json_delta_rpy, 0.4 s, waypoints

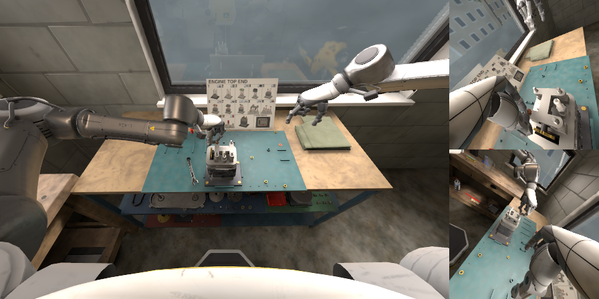R 577 -295 298, 0 0 -100, 17 99 0, 55, tips 11 2 134, 16 99 135, 7 47 80, -11 43 71. L 557 35 215, 3 -3 -100, -70 71 -4, 0, tips 18 -38 122, 19 -61 123, 7 -47 74, -11 -44 66. Base. Head 0 50. Camera 133 -1 670, 64 0 -77, 0 -100 0

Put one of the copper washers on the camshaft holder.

{"right": {"position": {"x": 0.3, "y": -0.3, "z": -0.3}, "rotation": {"roll": 0.2, "pitch": 0.3, "yaw": 0.0}, "grip": 0.54, "thumb": {"thumb_x": -0.1, "thumb_y": 0.2, "thumb_z": 0.0}, "index": {"index_x": 0.0, "index_y": -0.2, "index_z": 0.0}, "middle": {"middle_x": 0.0, "middle_y": -0.3, "middle_z": 0.0}, "ring": {"ring_x": 0.0, "ring_y": -0.1, "ring_z": 0.0}}, "left": {"position": {"x": 0.0, "y": 0.0, "z": -8.0}, "thumb": {"thumb_x": -0.3, "thumb_y": -2.4, "thumb_z": -0.7}, "index": {"index_x": -0.2, "index_y": 1.8, "index_z": -1.2}, "middle": {"middle_x": 0.0, "middle_y": -0.1, "middle_z": 0.3}, "ring": {"ring_x": 0.0, "ring_y": 0.0, "ring_z": 0.1}}, "base": {"forward": 0.0, "left": -0.2, "turn_left": 0.0}}
